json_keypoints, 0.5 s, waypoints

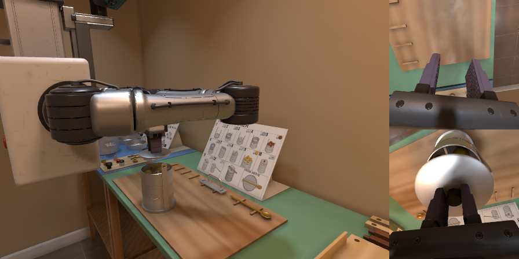R 301 -3 1093, 0 0 -100, 16 99 0, 23. L 378 264 1100, -9 -29 -95, -95 30 0, 42. Base. Camera -31 -741 1331, 55 81 -21, 82 -57 -3
{"right": {"points": [301.3, -2.5, 1212.9, 297.8, -24.0, 1093.0, 304.7, 18.2, 1092.9]}, "left": {"points": [389.7, 298.8, 1214.1, 348.9, 273.0, 1100.0, 408.0, 254.3, 1099.8]}, "base": [0.0, 0.0, 0.000]}

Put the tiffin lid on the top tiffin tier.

{"right": {"points": [301.9, -3.8, 1205.6, 300.3, -13.9, 1085.6, 303.6, 5.9, 1085.6]}, "left": {"points": [389.9, 298.9, 1214.2, 349.1, 273.1, 1100.0, 408.3, 254.5, 1099.9]}}
